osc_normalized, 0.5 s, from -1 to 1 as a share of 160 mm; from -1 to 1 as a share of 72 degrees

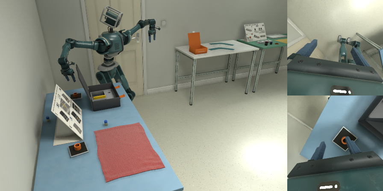R 12 -671 158, 0 27 -96, 100 6 1, 65. L 362 334 334, 0 0 -100, 0 -100 0, 110. Base. Camera 1495 -2017 945, -42 78 -46, 89 46 -3

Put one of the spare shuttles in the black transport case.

[0.222, -0.220, -0.425, 0.024, 0.001, -0.073, -0.26, 0.000, 0.000, 0.000, 0.000, 0.000, 0.000, -1.00, 0.000, 0.000, 0.000]
